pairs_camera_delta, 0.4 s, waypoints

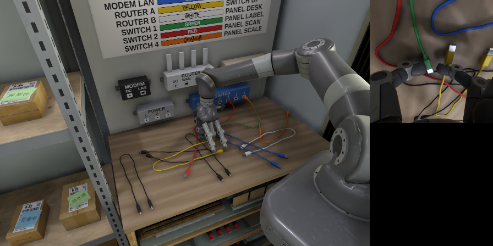R 93 63 1083, -1 87 50, 45 45 -77, 17, tips 0 -21 158, 30 125 157, 0 19 160, -30 125 157. Base. Camera 711, -4 -81 -59

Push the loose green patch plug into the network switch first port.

position x=-2 y=+2 z=+11 rotation rx=-1.0 ry=-0.2 rz=+0.4 grip=+1 thumb thumb_x=+0 thumb_y=+0 thumb_z=+0 index index_x=+0 index_y=+0 index_z=+0 middle middle_x=+0 middle_y=+0 middle_z=+0 ring ring_x=+0 ring_y=+0 ring_z=+0 | base forward=+0 left=+0 turn_left=+0.0
